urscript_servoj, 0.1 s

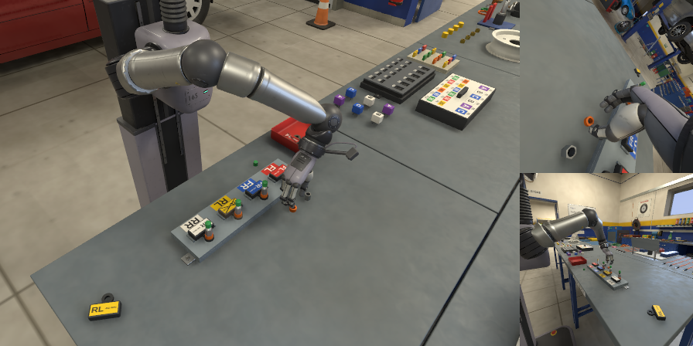R joints 118 -2 44 75 113 90 -34, 522 -33 896, 0 -1 -100, 3 -100 1, 34, tips 13 16 105, 20 62 105, 5 62 105, -9 34 56. Torso joints 714. Base. Camera 852 -548 1524, -49 55 -68, 72 69 4
servoj([2.0655, -0.0387, 0.7617, 1.3028, 1.9766, 1.5720, -0.5998])
rq_move(149)
set_thumb([0.013, 0.016, 0.105])
set_index([0.020, 0.062, 0.105])
set_middle([0.005, 0.062, 0.105])
set_ring([-0.009, 0.034, 0.056])
set_torso([0.714])
set_base([0.000, 0.000, 0.0000])

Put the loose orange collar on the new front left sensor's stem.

servoj([2.0766, -0.0158, 0.7580, 1.3953, 1.8983, 1.4819, -0.6491])
set_index([0.020, 0.063, 0.105])
set_middle([0.005, 0.063, 0.105])
set_ring([-0.009, 0.033, 0.055])
set_base([0.000, 0.000, 0.0001])
